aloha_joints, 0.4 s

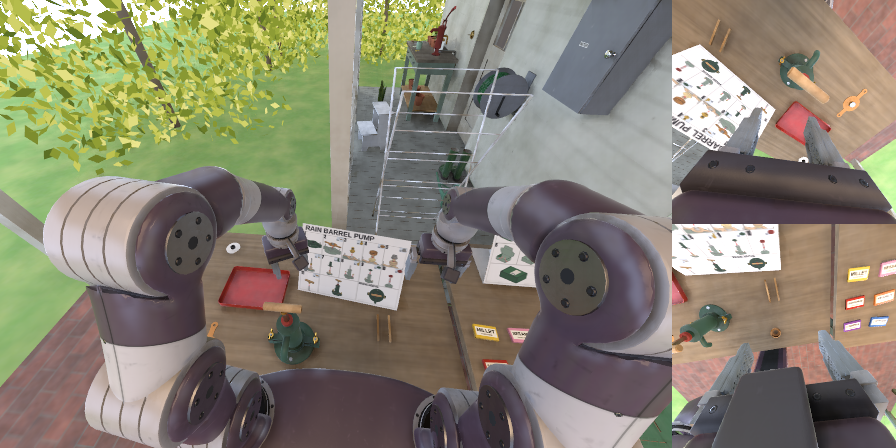R joints 1 0 11 117 1 52 -1, 361 -192 444, 0 1 -100, 0 -100 -1, 94. L joints -6 1 16 116 0 47 32, 365 154 418, 0 0 -100, -44 90 0, 60. Torso joints 816. Base. Camera 23 7 953, 69 6 -72, 9 -100 0
[-0.113, 0.014, 0.282, 2.018, 0.001, 0.823, 0.567, 0.64, 0.015, -0.003, 0.198, 2.038, 0.009, 0.906, -0.022, 1.00, 0.816, 0.000, 0.000, 0.000]

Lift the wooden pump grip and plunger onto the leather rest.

[-0.027, -0.047, 0.401, 2.192, 0.003, 0.593, 1.305, 0.64, 0.301, -0.099, 0.214, 2.138, -0.001, 0.890, -0.301, 1.00, 0.816, 0.000, 0.000, 0.000]
